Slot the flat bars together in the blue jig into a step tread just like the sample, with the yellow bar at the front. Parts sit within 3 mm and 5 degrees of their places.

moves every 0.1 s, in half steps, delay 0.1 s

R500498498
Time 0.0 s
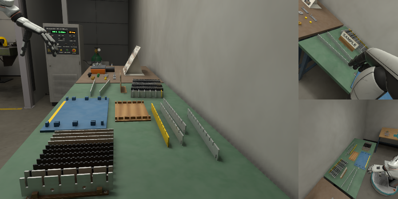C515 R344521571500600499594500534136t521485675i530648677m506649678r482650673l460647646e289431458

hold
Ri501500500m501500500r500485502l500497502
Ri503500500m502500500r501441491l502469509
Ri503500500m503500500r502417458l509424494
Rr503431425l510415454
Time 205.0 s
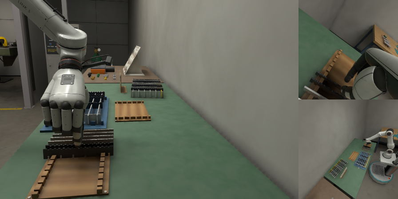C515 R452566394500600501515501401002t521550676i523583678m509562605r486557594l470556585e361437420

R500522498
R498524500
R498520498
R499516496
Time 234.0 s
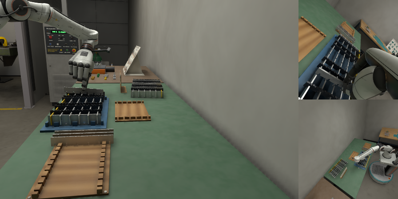C515 R419558528488599490506491401000t521557675i523576678m509564589r485561580l469559572e368471481

R500502490
R501502492
R498502500
R498502502500500498500
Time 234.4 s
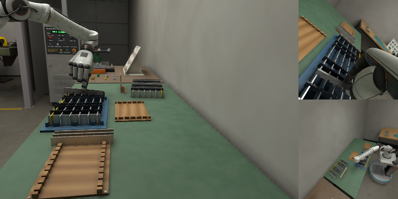C515 R419559527488599490507491401000t521557675i523576678m509564589r485561580l469559572e368470480

R499504496501500496500
R499504492501500496500
R497502496501500496500
R498502502501500494500
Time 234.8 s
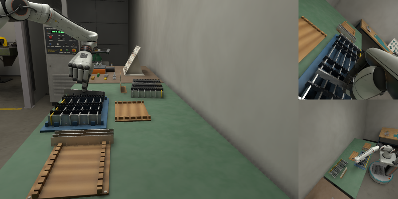C515 R419561527490599491506491401000t521556675i523576678m509564589r485561580l469559572e367470480

R498506500501500494500
R497508496501500494500
R501506496501500496500
R506504497501500496500
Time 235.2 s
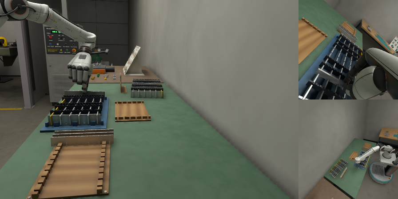C515 R419562527494599491506491401000t521557675i523576678m509564589r485561580l469559572e366469481

R506502497
R499502496
R495504497502500498500
R495506497
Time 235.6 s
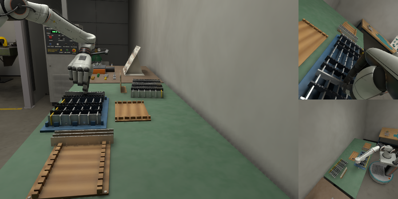C515 R420563527496600491506491401000t521556675i523576678m509564589r485561580l469559572e366469481

R498506498499500496500
R500504498500500498500
hold
hold
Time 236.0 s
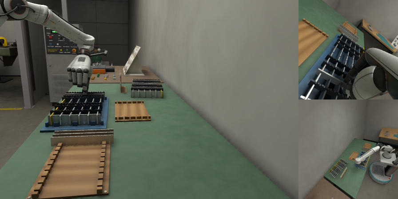C515 R420565527498600491506491401000t521557675i523576678m509564589r485561580l469559572e365469481

Rt503508498i501493498
R500502498t500501500i500499500
Rt500499500i500501500
R499502496t500498500i500501500
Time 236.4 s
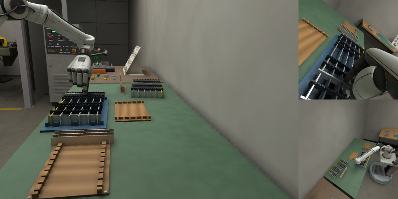C515 R420565527498600491506492401000t521556676i523577678m509564589r485561580l469559572e366469481

Ri500502499
Rt501498500i500502500
Ri500503500
R500496498
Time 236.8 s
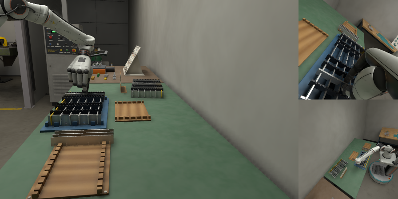C515 R420566527498600491506491401000t521554676i523578677m509564589r485561580l469559572e366469481

R500484498i499502500m500499502r500499501l500499501
R499470496t500499500i499502500m500497505r501499502l500497504
R501458486t500498500i499502500m500496508r501497509l500497508
R505456471t500498501m499499509r501498506l500500505
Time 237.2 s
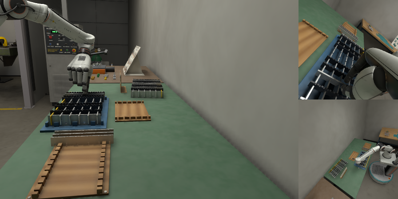C515 R420563527498600491506492401000t521552676i523581678m509563591r486560581l469558574e365468480

R514466441502498500500t500498501i500501501r500499504l501500503
R521482413m500499505r499500503l501500502
R525494398502498500500m500500503
R526498394m500500503r500500503l501500502
